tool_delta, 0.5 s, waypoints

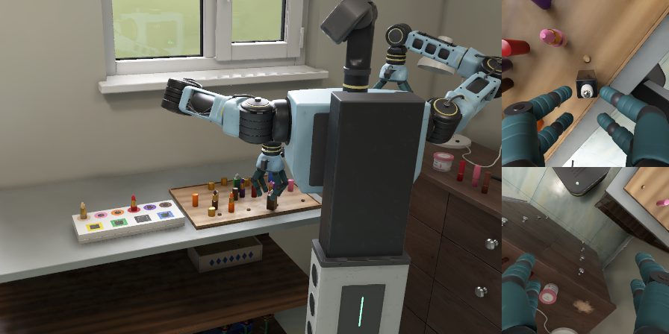R 460 431 1686, 0 100 0, -88 0 48, 112, tips 19 -66 131, 19 66 131, -19 66 131, -19 -66 131. L 79 698 1570, -1 100 0, 84 0 -54, 31, tips 19 24 130, 19 -23 130, -19 -23 130, -19 23 130. Base. Camera 1552, 1 36 93, 100 -3 0

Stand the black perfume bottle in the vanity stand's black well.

R500500500r500500500 L500502518500500494475t500479493i500531487m500531488r500470489 B500500500
